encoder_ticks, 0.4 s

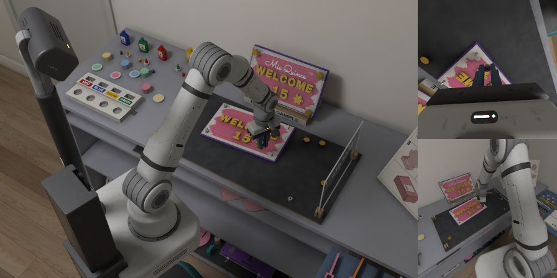R joints -4 37 110 0 33 -73, 561 39 82, -1 0 -100, -98 22 1, 13. Torso joints 533. Base. Camera -318 -828 1487, 40 54 -74, 77 -63 -5
1998,2473,3301,2050,2421,1215,13,533,0,0,2048

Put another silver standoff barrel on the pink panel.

2033,2519,3254,2044,2420,1186,7,533,0,0,2048
